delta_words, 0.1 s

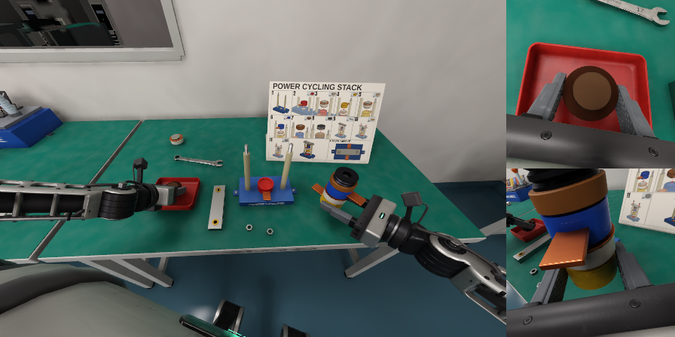R 204 371 249, -69 17 70, 71 0 70, 53. L -267 454 344, 9 71 70, 99 0 -13, 58. Base. Head 17 46. Camera 490, 0 72 70, 100 0 0

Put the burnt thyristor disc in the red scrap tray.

R up 2 tipaway 0 close 10 L down 11 near 1 tipaway 0 close 10 B500500500 E499499
